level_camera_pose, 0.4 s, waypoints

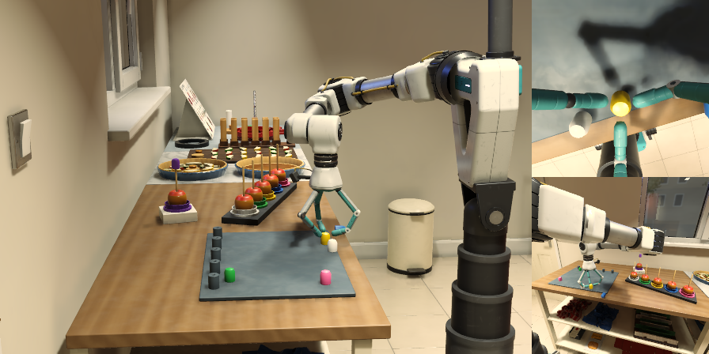R 144 567 1741, 0 100 0, 74 0 67, 31, tips 0 -22 167, 19 11 166, -19 11 166. Base. Camera 1379, 0 22 98, 100 1 0
R536642685500600500574500567031t500500500i500500500m500500500 B500500500

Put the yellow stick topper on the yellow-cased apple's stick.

R536645685500600500574500567031t500500501i500500501m500500501
